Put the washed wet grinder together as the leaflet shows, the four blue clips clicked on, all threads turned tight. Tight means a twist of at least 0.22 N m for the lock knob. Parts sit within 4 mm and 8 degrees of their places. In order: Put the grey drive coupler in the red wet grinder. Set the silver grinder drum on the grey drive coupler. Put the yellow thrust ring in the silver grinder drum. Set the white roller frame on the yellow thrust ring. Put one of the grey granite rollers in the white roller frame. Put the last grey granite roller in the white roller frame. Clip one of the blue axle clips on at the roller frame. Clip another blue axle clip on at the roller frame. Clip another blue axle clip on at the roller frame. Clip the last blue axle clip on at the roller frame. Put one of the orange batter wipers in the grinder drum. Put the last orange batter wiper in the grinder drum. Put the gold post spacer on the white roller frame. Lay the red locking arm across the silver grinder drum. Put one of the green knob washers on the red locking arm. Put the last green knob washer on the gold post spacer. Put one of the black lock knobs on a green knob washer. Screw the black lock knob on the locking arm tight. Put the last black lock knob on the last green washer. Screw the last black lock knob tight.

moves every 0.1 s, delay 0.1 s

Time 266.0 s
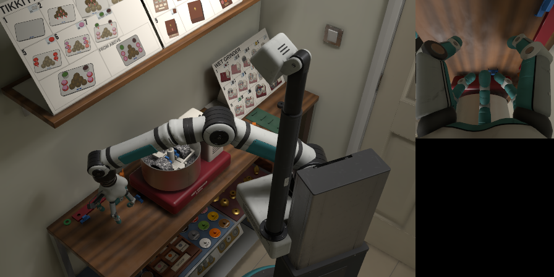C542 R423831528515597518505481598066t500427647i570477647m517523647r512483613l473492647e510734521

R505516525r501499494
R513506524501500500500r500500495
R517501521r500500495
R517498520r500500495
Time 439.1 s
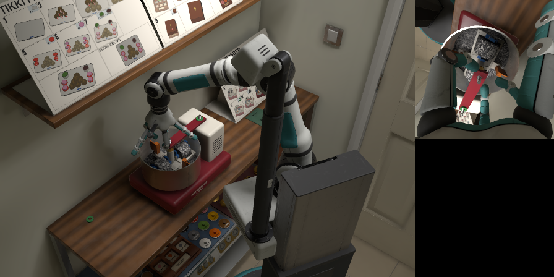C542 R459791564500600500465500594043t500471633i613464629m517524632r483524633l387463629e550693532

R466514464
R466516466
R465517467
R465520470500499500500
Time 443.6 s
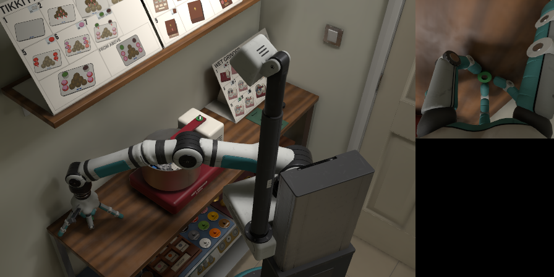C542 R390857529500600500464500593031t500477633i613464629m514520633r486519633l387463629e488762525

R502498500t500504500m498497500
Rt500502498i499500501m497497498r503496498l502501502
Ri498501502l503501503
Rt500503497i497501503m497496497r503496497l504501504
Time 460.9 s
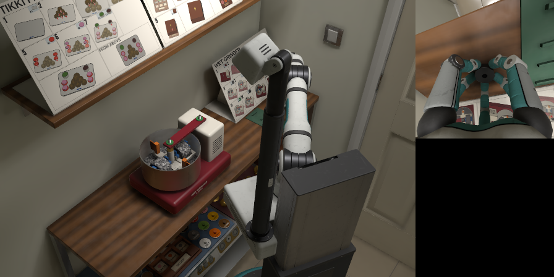C542 R591853699500600500406500535034t500475645i525492646m515520646r485520646l476492646e582749606

hold
hold
R500488499t500509496i487504494r508490494l512504494
R500476499m492490494l513504494
R498465497501498500500i486505493r509489493
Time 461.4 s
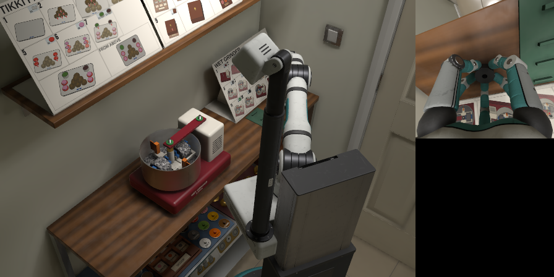C542 R591851699500600500406500535032t500475645i524492645m514519645r486520645l476493645e582748605

R494461493500496500500m492489493l514503493
R486457486500492500500t500510496m491489493r509488493
R478458478500488500500i485505493
R472460473500485500500l515504493
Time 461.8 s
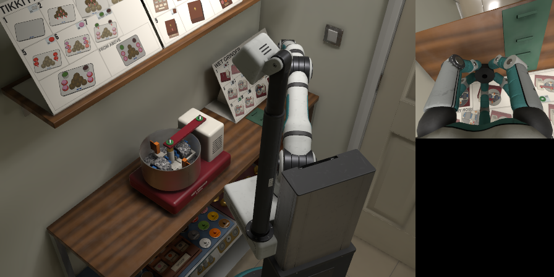C542 R586832695500600501403499526032t500476645i524492645m514519645r486519645l477492645e581736600

R469465470499483500500t500512494i483506491m490487491r511486491l517505491
R467469468499480500500
R466472466499477500500
R465474465499475500500l517504491
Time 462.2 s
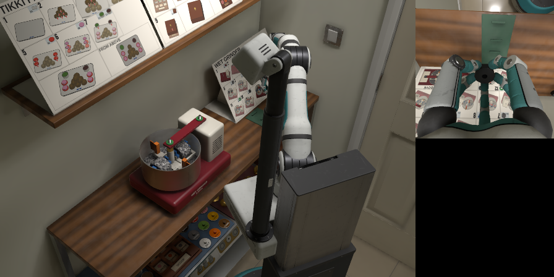C542 R572818682500600501400500498032t500476645i524492645m514519645r486519645l477493645e575719589

R465476466500474500500
R464477466500472500500
R464477465499470500500
R465478465499470500500
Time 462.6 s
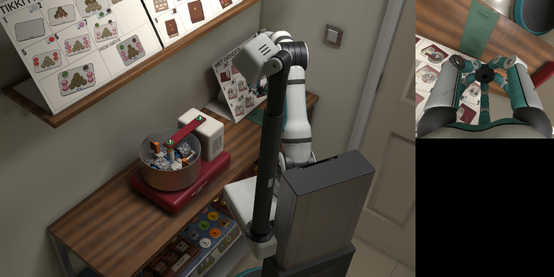C542 R559809669500600501407501463032t500476645i524492645m514519645r486519645l477493645e569707575

R465479465499469501500
R465480465499469501500
R464480465499469500500
R464480465500469500500
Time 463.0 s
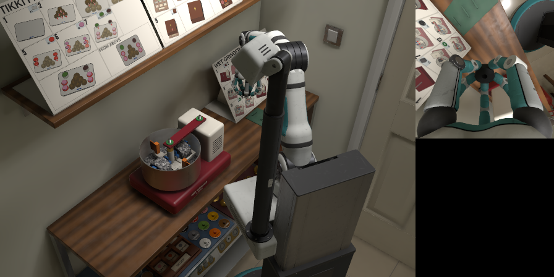C542 R541799652500600500439500421032t500476645i524492645m514519645r486519645l477493645e565699561

R464481464500469500500
R465482464499470500500i482505491m490487492r512487491l518504491
R464483464499471501500
R463484464499472501500
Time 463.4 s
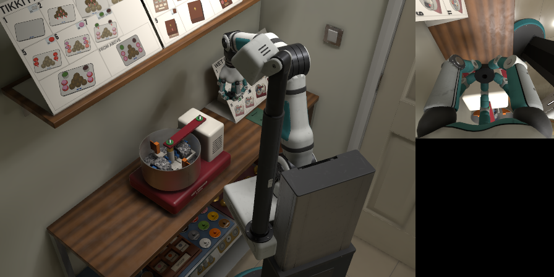C542 R524791636501600500482501402032t500476645i524492645m514519645r486519645l477493645e563694549

R463486464499473500500
R463489464499475500500
R464493465499478501500
R469497469500483501500
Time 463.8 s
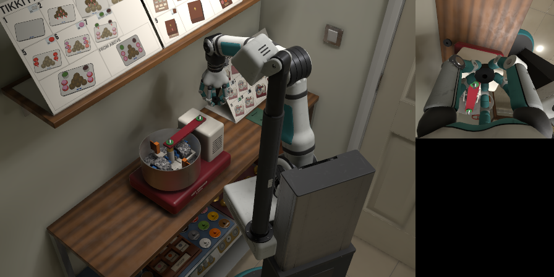C542 R507786620501600500522500402032t500476645i524492645m514519645r486519645l477493645e562692541

R474501475500487501500
R481502481499491501500
R486503486499494500500
R491503491500496500500
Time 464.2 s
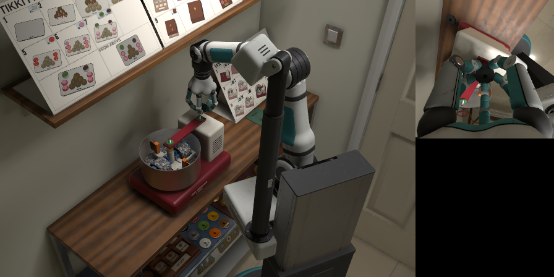C542 R496786610501600500539500408032t500476645i524492645m514519645r486519645l477493645e561692538

R495502494500498501500
hold
hold
R501499499
hold
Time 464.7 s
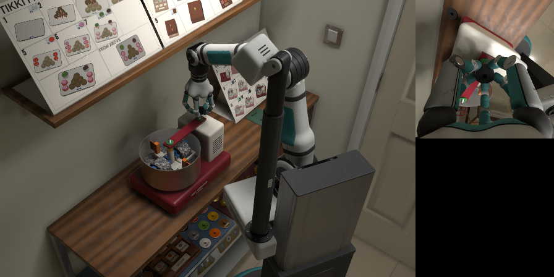C542 R494787608500600500542500409032t500476645i524492645m514519645r486519645l477493645e560692538

hold
hold
Rt500512494l518503490
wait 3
R502499500
R503499500
hold
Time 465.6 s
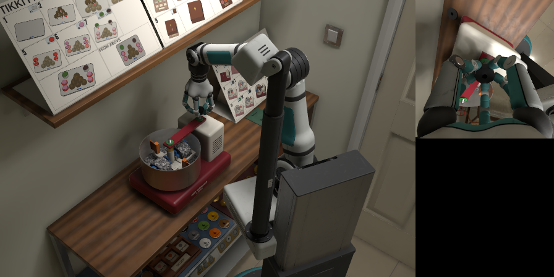C542 R494787608500600500542500409032t500476645i524492645m514519645r486519645l477493645e560692538

hold
hold
R502500499500499500500
R501500499
R501501500
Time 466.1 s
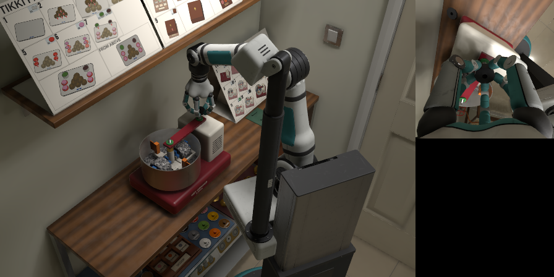C542 R494788608500600500543500410032t500476645i524492645m514519645r486519645l477493645e560692538

R501503500
R502504499
R502503499
R501503500
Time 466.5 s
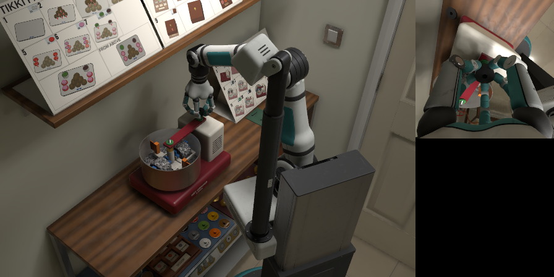C542 R494789608500600500543500410032t500476645i524492645m514519645r486519645l477493645e560692538

R501504500
R501504499
R501503499
R501503499m490488492l518502490
